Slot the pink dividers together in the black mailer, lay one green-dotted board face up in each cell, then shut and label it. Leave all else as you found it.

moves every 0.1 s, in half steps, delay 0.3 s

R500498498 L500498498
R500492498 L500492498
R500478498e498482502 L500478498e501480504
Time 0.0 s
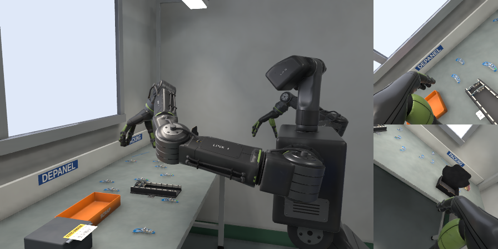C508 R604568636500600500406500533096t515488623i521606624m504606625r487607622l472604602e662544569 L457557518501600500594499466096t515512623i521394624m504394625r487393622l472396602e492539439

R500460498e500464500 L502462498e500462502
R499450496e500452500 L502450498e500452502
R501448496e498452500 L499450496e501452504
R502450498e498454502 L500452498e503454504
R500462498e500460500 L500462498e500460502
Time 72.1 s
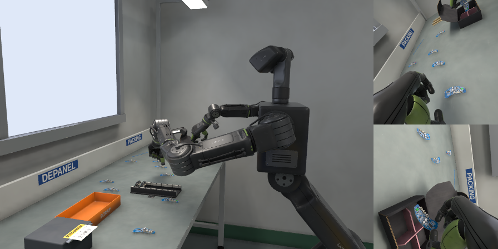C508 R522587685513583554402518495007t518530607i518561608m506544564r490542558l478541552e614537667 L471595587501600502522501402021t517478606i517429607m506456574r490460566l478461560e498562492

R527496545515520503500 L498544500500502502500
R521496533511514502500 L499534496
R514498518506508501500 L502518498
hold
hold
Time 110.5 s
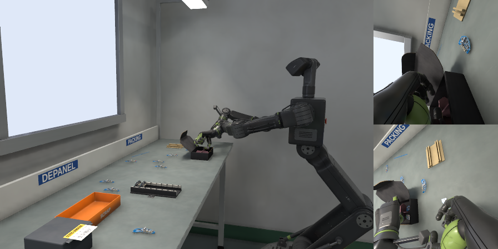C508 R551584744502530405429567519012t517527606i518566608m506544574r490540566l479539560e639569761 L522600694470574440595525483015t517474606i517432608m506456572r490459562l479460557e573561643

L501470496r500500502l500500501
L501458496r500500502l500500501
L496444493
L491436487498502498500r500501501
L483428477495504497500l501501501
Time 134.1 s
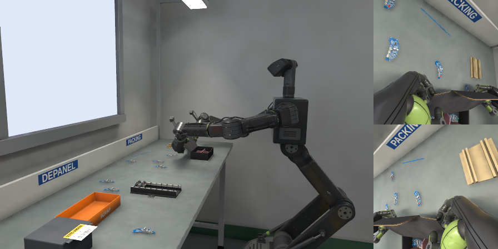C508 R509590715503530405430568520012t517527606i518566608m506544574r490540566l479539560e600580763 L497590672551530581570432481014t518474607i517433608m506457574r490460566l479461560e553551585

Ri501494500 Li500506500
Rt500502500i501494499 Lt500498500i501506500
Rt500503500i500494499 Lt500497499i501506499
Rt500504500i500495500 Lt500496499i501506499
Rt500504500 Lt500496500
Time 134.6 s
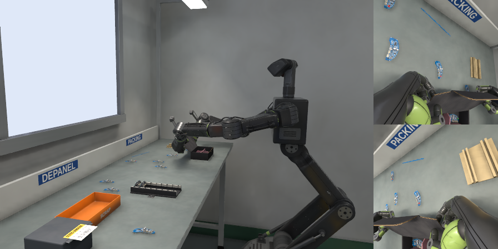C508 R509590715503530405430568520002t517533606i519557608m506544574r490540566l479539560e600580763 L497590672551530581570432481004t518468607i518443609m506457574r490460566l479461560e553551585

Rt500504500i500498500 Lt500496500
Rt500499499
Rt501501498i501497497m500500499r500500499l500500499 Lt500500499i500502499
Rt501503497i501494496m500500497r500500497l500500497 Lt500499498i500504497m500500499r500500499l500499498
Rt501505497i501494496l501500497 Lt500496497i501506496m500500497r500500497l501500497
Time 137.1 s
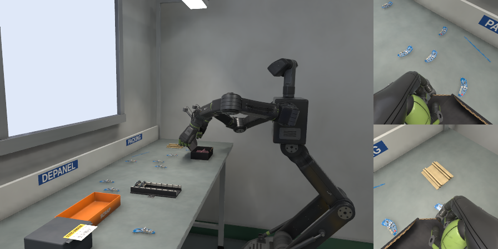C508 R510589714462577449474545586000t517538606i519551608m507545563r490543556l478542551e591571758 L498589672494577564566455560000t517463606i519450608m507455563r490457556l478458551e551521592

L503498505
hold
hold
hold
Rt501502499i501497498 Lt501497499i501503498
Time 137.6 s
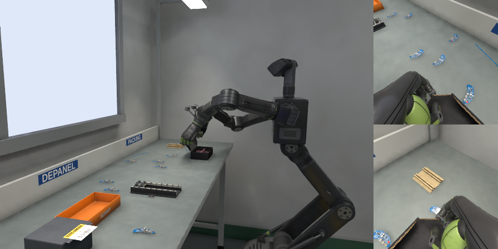C508 R510589714459582461486536592000t517538606i519551608m507545563r490543556l478542551e588569755 L498589672485582555560464571000t517463606i519450608m507455563r490457556l478458551e550519597

Rt500501500i500499500 Lt500501500i500501500
Rt500498500i500502500 Lt500502500i500498500
Rt500495501i499504500 Lt500505500i499496500
Rt499488500i498514499m500500502r500499502l500499501 Lt500510501i498486500m500501503r500501502l500501501
Rt500488501i498517499m500499506r500496504l501497503 Lt500510500i498482499m500500505r500503503l500500503
Rt500493500i499512499m500498508r500499505l500499504 Lt500507501i499488500m500500507r500501505l500501503
Rt501500500i500504500m500499507r500499503l500499503 Lt500501500i500496500m500500506r500501503l501502506
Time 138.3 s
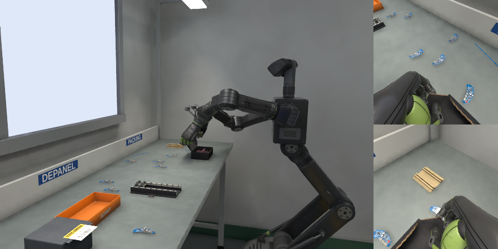C508 R510589714459582461485536592000t517535606i519554608m507545563r490543556l478542551e587569754 L498589673485582555560463571000t517466606i519446608m507455563r490457556l478458551e550519598

R502498502496496501500i500499500m500500505r500501505l500499506 L502498498504506499500i500501500m500500505r500500502
R503498505487486505500 L501498494513516495500m500501504r500500502l500500503
R504500509479478506500m499500502 L500500490519522494500i500501500r500500502l500500502
R505500513477474507500r500500502l501500501 L500500488521524494500r500500502
R505498515479474506500m500500501e532510538 L500498488523526493500r500500502
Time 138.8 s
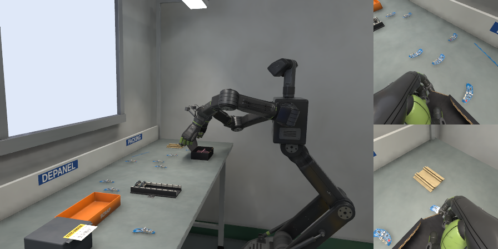C508 R510589714460581458483538591013t518527606i517567607m507543572r490541562l478539557e589570756 L498589673488581557562462568014t517473606i517433608m507456572r490459561l479461558e551520594

R507496517479474506500r500499501 L497496484523526493500m500500501r500500502
R513494522477476507500r500499501 L497496476523524493500r500500502
R515494525477476507500 L498494470523524493500
R514494528477474507500 L498494472521526494500r500501501
R507498523477474507500 L496498478521526494500
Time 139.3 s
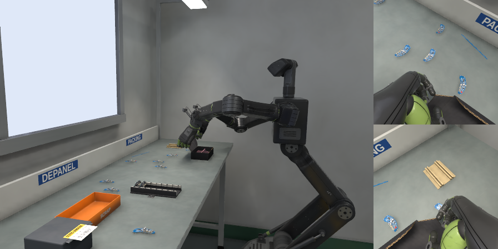C508 R511588716469568434461554575012t518528606i517567607m506543574r490541565l479539559e598574766 L498588670507568573572446543012t517473606i518433608m507457574r490459564l478461559e554527581

R495506517477476507500 L490504490523526493500r500500501
R484510511477476507500 L482510500523526493500
R479514508479476506500 L479514508521526494500
R479516506479476506500 L480514510522526496500
R478516504477476507500 L480514510524524495500
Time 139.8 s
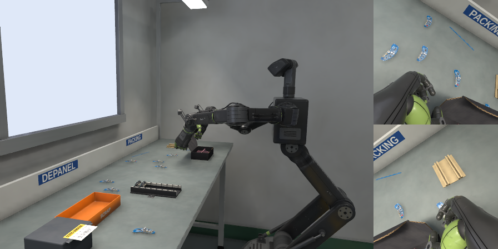C508 R513588721482551416443565551012t518528606i517567607m506543574r490540566l479539559e604577770 L496588664528550582575435514013t517473606i518433608m507457574r490460566l478461559e556538576

R478514504477476509500 L479514508524524495500
R483508497483480507500 L488510513518520496500
R491502487 L502504518508510498500
R500496480 L512494518
R506492478 L515490515
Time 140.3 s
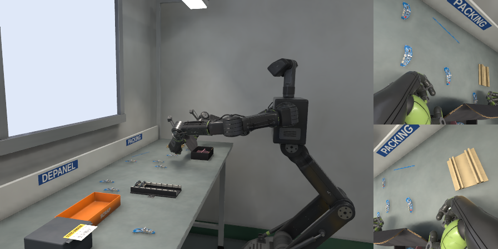C508 R507592723500531405431568522012t518528606i517567607m506543574r490540566l479539559e599578764 L491592667549531581571432483013t517473606i518433608m507457574r490460566l478461559e552551587

R506490478 L515490515
R504492477 L516492517e496492503
R502494477 L514492520e498490502
R502494477 L515492522
R502494477 L513494522t500500501
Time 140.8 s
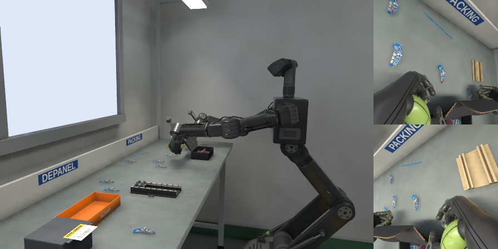C508 R506591717502530405429568520012t517527606i517567607m506543574r490540566l479539559e598578762 L493591671551530581570432480013t517473606i518433608m507457574r490460566l478461559e552550587

R500496478 L513496522
R497496476 L510496520
R495498476t500499501 L509498523
R493498475 L509498527t501501501
R493500477t500498502 L507500525
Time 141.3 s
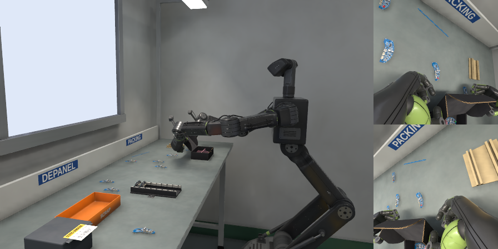C508 R506590712502530405430568520012t517528605i517567607m506543574r490540566l479539559e597579761 L496590676551530581570432481012t517472606i518433608m507457574r490460566l478461559e551549588

R494500483 L506500519
R498500492 Lm499500500
hold
hold
Rm499500502 Lm500499502
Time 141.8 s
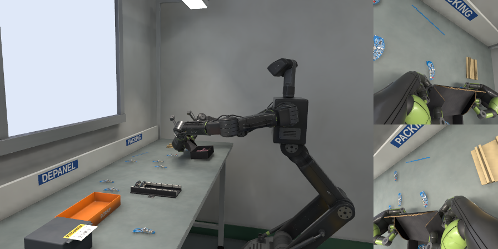C508 R504590707502530405430568520013t517527607i517567607m507543573r490540566l479539559e595579758 L496590681551530581570432481013t517473607i518433608m507457574r490460566l478461559e550550591

R503496495t500501499i500495500 Li500505500m500500501
Rm500500502 L507496505t500499499
R505494495 L509494504i501505500
R507494496i500495500 Lt500497499i500502499
R507494496i500495500 L509494502t500492498i501506497m500499499r500500498l501500499
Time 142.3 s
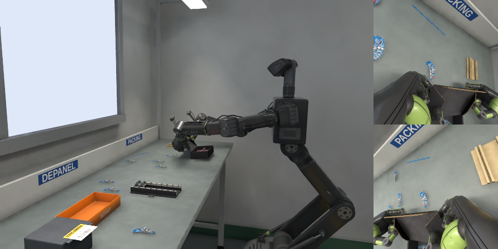C508 R504590707502530405430568520012t517527607i518564608m506543573r490540566l479539559e595579758 L497590681551530581570432481012t517473607i518436608m506457573r490460566l478461559e550550590

R505494497 L509494502t501488496i502510495m500500497r500500497l501500497
R505494497i500499500 L509494502t501489495i502511494
R505494497t501505499i501496498m500501500r500500499 L506494501t501491496i502510495m500500497r500500497
R506496499t501510496i501492495m500500498r500500497l500500498 L506492499t501494498i501507497m501500497r500500497l500500498
R506496499t501507497i501494496m500500497 Lt501494499i501506498m501500497l500500498
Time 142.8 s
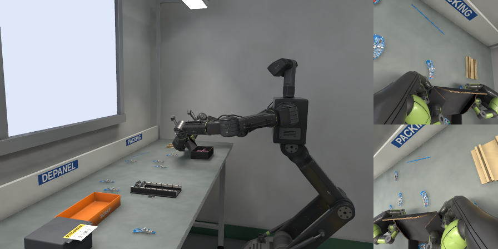C508 R505589707502530405430568520009t517527606i518559608m506543573r490540566l479539559e596579759 L498589681551530581570432481000t518464604i519443605m506457569r490460564l479461557e551549589

R506494499501500504500t501507498i501493498m500500497r500500497l501500497 L506494499501500506500t500497501i500504500m500500497r500500497l500499498
R508492500505498513500t501505499i501495499m500500497r500500497 L509492496503502514500t500500501i500502500l500499498
R512490500508498521500t501505499i501495499m500500497l501501497 L512490498504502522500t500499501i500503500m500499498r500499497l500499498
R514488497511498526500t500503500i500498500m500500497r500500497 L514490497504502528500t501498500i501504499l500499498e511494471
R514488497512498528500i500497500m500500497r500500497l500500498e524512518 L514490497504502532500t501497499m500499499r500499498l500499498e511494471
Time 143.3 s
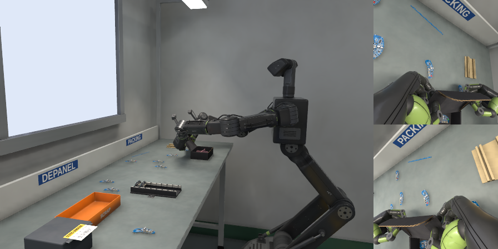C508 R506588706501531405427565520000t518535604i519552605m507543569r490540562l479539556e597580759 L499588681550531581573435480000t518462605i519445606m506457565r490460560l479460554e552549587

R515490495512498530500t499503499m500500497l500500498 L516488497506502531500t501496499m500499499r499499498
R515492495512498530500t500504499i501496499r499501497 L516490497506502531500i500504499
R515492495512498530500t500505498i501495498m500501498l500501498 L516492497504502532500i500504498r499499499
R515492495514498528500t501506497i501494497 L516492499504502532500r500498499
R515492495514498530500t501508496i501493496m500501499r500501499l500501499 L516492499504502532500t501495498i501505497
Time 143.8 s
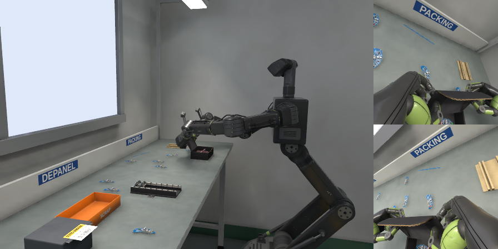C508 R509586706493541409412541525000t518536605i519552607m507543565r490540558l479540553e604584764 L502587680541541581588459476000t518462606i519446607m507455563r490458557l478458551e555548578

R515494495514498530500t501509496i502492496m500501499r500502499l500501499 L516492497502502532500i501505498
R517494494516498527500t501510495i502491495 L518494496500502533500
R517496494519498525500t501512494i502490494 L518496496498500533500i501505497e507478484
R517498494521500524500l500501500 L518496496496500531500i501505497e504470489
R519500494521500522500i502489493 L520498496494500530500t501494497i501506496e506484489
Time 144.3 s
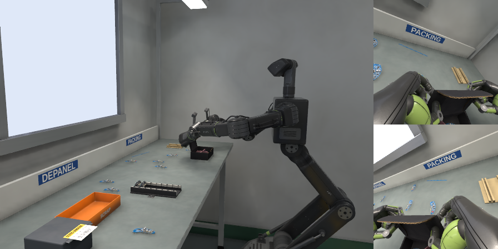C508 R512585705483550415405513527000t518536606i519552607m507545563r490542556l478541551e611588766 L505585679529550582596487474000t518462606i519446608m507455563r490457556l478458551e559548572

R519502494522500518500 L522500498491500528500t501495498i501505498
R519504494522500516500 L522500498489500527500t501494497i501506497
R519506494526502515500 L522504498487498527500t501493496i501507496
R523510493527504515500 L522506496485496527500t501491495i501508495
R525514493529504513500 L525510495483494528500t501490495i502509495
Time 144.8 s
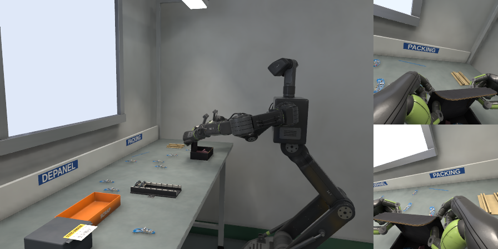C508 R517585704472561426404488527000t518536606i520551607m507545563r490543556l478542551e615589768 L509585677515561578596511473000t518462606i519446607m507455563r490457556l478458551e561547568

R527518493527506511500 L525514493485494526500t502489494i502510494
R527524493523506512500 L525518493488494523500t502488494i502511493
R525528495519504513500 L523520493490494522500
R522528496514504509500 L518520496493494518500i501511493
R516524497509504506500 L514518497496496513500
